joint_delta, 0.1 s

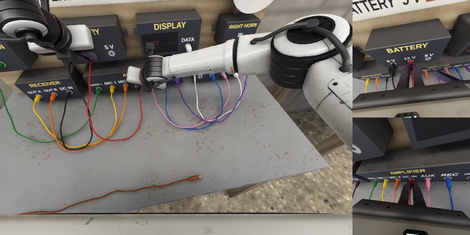R joints 94 -5 -117 67 -117 34 -85, 624 158 59, 57 42 -71, 16 -90 -40, 11. L joints 119 54 -117 113 -120 66 -103, 594 288 210, 70 13 -71, 18 -98 -1, 11. Torso joints 319. Base. Head 0 54. Camera 140 -1 479, 60 0 -80, 0 -100 0

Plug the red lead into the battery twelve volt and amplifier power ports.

R502510502521463501533516 L502509503511494498502516 B501500500
